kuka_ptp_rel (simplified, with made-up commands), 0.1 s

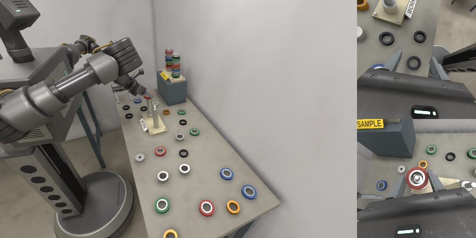R joints 111 -13 -103 108 -69 -31 4, 488 142 177, 62 34 -71, 48 -88 0, 56. L joints 76 86 -100 136 -35 6 -123, 334 287 66, 17 -69 -71, -97 -24 0, 73. Torso joints 697. Base. Camera 457 -729 667, 19 76 -62, 97 -23 1

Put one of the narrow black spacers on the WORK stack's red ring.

R: PTP_REL {A1 -0.10, A2 0.01, A3 -0.08, A4 -0.03, A5 0.05, A6 -0.08, A7 -0.06}
R: GRIP(47.0)
L: PTP_REL {A1 -0.61, A2 -0.24, A3 -0.36, A4 -0.47, A5 0.60, A6 -0.18, A7 -0.69}
